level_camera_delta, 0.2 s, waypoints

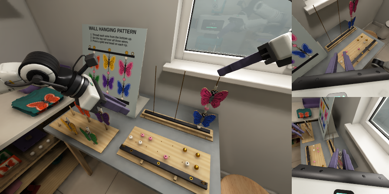R 270 177 383, -42 71 56, 81 1 59, 16. L -83 305 331, 57 76 33, 50 0 -86, 23. Base. Camera 1247, 0 60 80, 100 0 0

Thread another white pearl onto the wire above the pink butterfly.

R501504510500501500484 L454518496500507499500 B500500500
